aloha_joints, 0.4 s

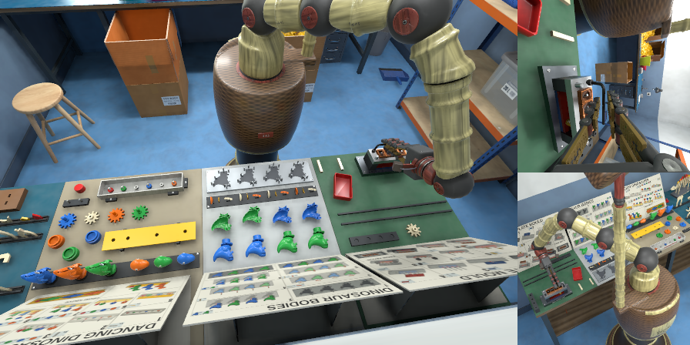R joints -36 71 -9 82 31 91 -71, 363 418 119, -87 0 -49, -49 -1 87, 15. Torso joints 280. Base. Camera 877 -134 800, -56 10 -83, 14 99 2
[-0.628, 1.243, -0.158, 1.433, 0.538, 1.583, -1.231, 0.11, 0.280, 0.000, 0.000, 0.000]

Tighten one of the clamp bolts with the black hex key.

[-0.648, 1.184, -0.153, 1.490, 0.506, 1.490, -1.206, 0.11, 0.280, 0.000, 0.000, 0.000]
